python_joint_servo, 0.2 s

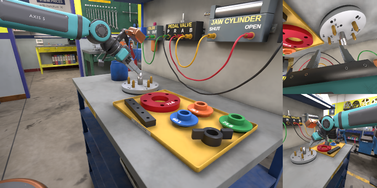R joints -11 -7 107 -6 36 8, 728 113 121, 69 7 -72, -10 99 0, 61. Camera 503 -564 262, 33 88 -34, 93 -36 0
arm.servo_j([-0.187, -0.121, 1.873, -0.100, 0.629, 0.143])
arm.gripper.move(0.061)

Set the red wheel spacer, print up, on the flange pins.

arm.servo_j([-0.139, -0.093, 1.873, -0.250, 0.608, 0.349])
arm.gripper.move(0.070)
